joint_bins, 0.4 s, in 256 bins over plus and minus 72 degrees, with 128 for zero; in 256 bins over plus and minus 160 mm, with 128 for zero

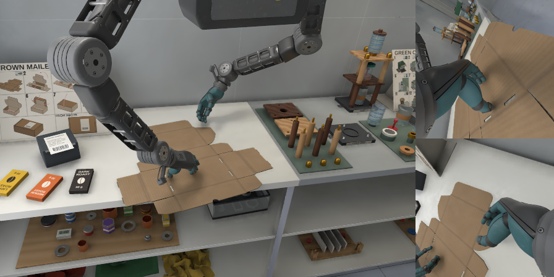R joints 21 29 -70 77 80 -51 31, 267 -15 67, -77 47 -43, 61 35 -71, 34, tips 15 21 124, 22 68 125, 4 73 125, -12 73 122. L joints -51 40 -38 93 7 16 -56, -11 175 17, 46 -3 -89, -3 100 -5, 59, tips 10 -10 124, 19 -84 125, 4 -84 125, -12 -85 122. Torso joints 609. Base. Camera -872 456 762, 77 -33 -55, -37 -93 5

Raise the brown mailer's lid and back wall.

119 130 135 128 138 135 139 96 128 128 128 128 131 128 128 128 128 128 128 128 128 128 128 128 128 127 128 112 125 126 128 128 127 129 128 129 129 128 128 128 128 128 128 128
